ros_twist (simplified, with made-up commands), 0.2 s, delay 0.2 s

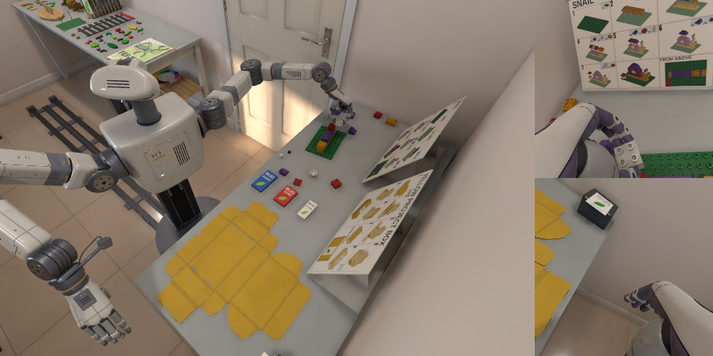R 463 -377 130, 0 0 -100, 100 0 0, 96, tips 15 -12 123, 21 106 124, 4 106 125, -13 107 122, -28 104 102. L 337 697 104, 23 -28 -93, -77 -63 0, 26, tips 15 -25 124, 24 -65 125, 7 -66 125, -10 -42 56, -22 -42 51. Base. Camera 882 -186 930, -48 40 -78, 66 75 -2

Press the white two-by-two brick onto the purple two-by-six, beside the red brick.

right_twist: {linear: {x: 0.000, y: 0.000, z: 0.000}, angular: {x: 0.00, y: 0.00, z: 0.00}}
right_gripper: {position: 0.096}
right_thumb: {thumb_x: 0.000, thumb_y: 0.000, thumb_z: 0.000}
right_index: {index_x: 0.000, index_y: 0.000, index_z: 0.000}
right_middle: {middle_x: 0.000, middle_y: 0.000, middle_z: 0.000}
right_ring: {ring_x: 0.000, ring_y: 0.000, ring_z: 0.000}
right_little: {little_x: 0.000, little_y: 0.000, little_z: 0.000}
left_twist: {linear: {x: -0.018, y: -0.068, z: -0.048}, angular: {x: -0.01, y: 0.00, z: -0.54}}
left_gripper: {position: 0.011}
left_thumb: {thumb_x: 0.000, thumb_y: 0.000, thumb_z: 0.000}
left_index: {index_x: 0.000, index_y: 0.000, index_z: 0.000}
left_middle: {middle_x: 0.000, middle_y: 0.000, middle_z: 0.000}
left_ring: {ring_x: 0.000, ring_y: 0.000, ring_z: 0.000}
left_little: {little_x: 0.000, little_y: 0.000, little_z: 0.000}
cmd_vel: {linear: {x: 0.000, y: 0.000}, angular: {z: 0.00}}
